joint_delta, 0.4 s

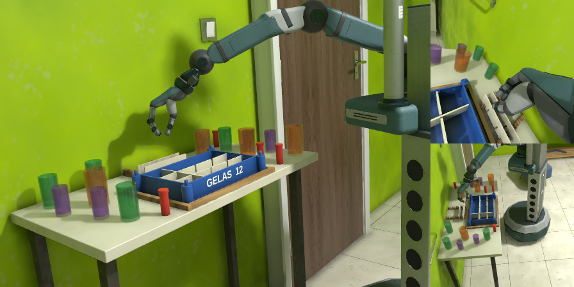R joints -74 57 56 25 18, 251 760 153, -14 16 -98, 50 86 7, 13, tips 15 33 125, 21 61 125, 4 61 125. Torso joints 612. Base. Camera -1086 1084 411, 92 -33 -22, -36 -93 -8

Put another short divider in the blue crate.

R522528448546647501t500500500i500501500m500500500 B500500500
